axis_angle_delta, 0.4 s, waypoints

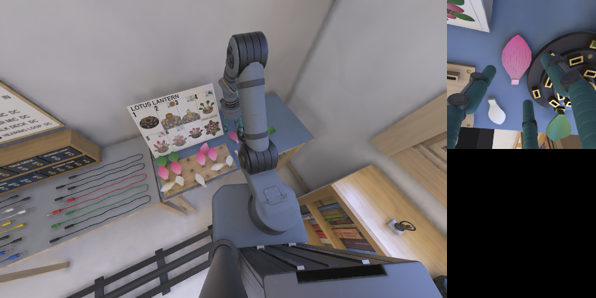R 509 63 57, -9 -14 -99, 96 -27 -5, 72. Base. Head -4 61. Camera 5 165 759, 48 -3 -88, -7 -100 0

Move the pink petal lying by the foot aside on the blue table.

position: 0.2 0.3 -4.5; rotation: 0.32 -0.39 0.86 3.8
head: -0.1 -0.1
